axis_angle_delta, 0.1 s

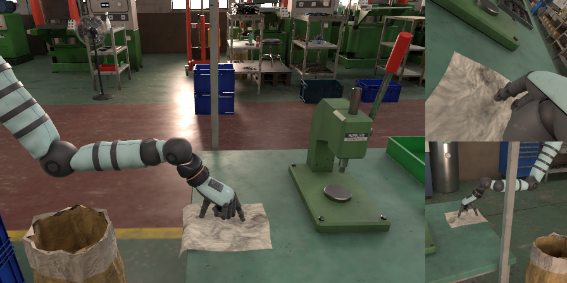R 599 -35 841, 1 0 -100, 97 -25 1, 72, tips 15 -12 123, 26 105 125, 5 44 75, -11 40 66, -27 37 60. Base. Camera 569 -749 1409, 1 91 -42, 100 -1 -1

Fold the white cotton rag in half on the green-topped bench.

position: 0.0 -0.1 -0.5; gripper: 7.1; thumb: 0.0 0.0 0.0; index: 0.0 -0.1 0.0; middle: 0.0 0.0 0.0; ring: 0.0 0.0 -0.1; little: 0.0 -0.1 -0.1
base: 0.0 0.0 0.0
